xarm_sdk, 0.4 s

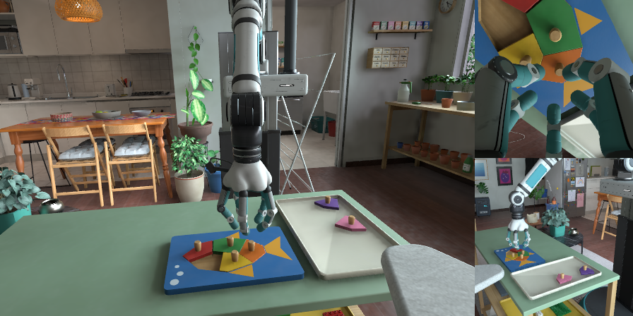R 710 -51 92, 0 0 -100, -7 100 0, 43, tips 0 -30 147, 28 -9 146, 17 24 146, -18 24 147, -28 -9 147. Base. Camera 1299 -79 416, -96 1 -28, 2 100 -3
arm.set_servo_cartesian([710.3, -51.0, 92.1, -180.0, 0.2, -176.1])
arm.set_gripper_position(233)
arm.move_thumb(0.0, -30.0, 146.7)
arm.move_index(27.8, -9.0, 146.3)
arm.move_middle(17.4, 23.7, 146.3)
arm.move_ring(-17.5, 24.0, 146.5)
arm.move_little(-27.9, -8.9, 146.6)
base.move(0.0, 0.0, 0.0)

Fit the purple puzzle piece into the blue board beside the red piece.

arm.set_servo_cartesian([639.8, 25.2, 96.7, -179.8, -0.4, -188.0])
arm.set_gripper_position(234)
arm.move_thumb(0.0, -30.1, 146.7)
arm.move_index(27.9, -9.1, 146.2)
arm.move_middle(16.8, 23.4, 146.0)
arm.move_ring(-17.7, 24.2, 146.5)
arm.move_little(-27.3, -8.8, 146.3)
base.move(0.0, -0.2, 0.0)
